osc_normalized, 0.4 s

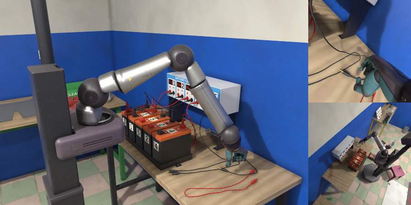R 591 -229 867, -2 7 -100, 96 29 0, 11, tips 17 29 106, 18 65 108, 6 43 74, -10 40 66, -21 39 59. Base. Camera -217 -892 1502, 49 81 -32, 85 -53 -2

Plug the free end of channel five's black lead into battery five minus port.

[-0.025, 0.080, -0.205, 0.000, 0.000, 0.011, 0.78, 0.000, 0.000, 0.000, 0.000, 0.000, 0.000, 0.000, 0.000, 0.000, 0.000, 0.000, 0.000, 0.000, 0.000, 0.000, 0.000, 0.000, 0.000]
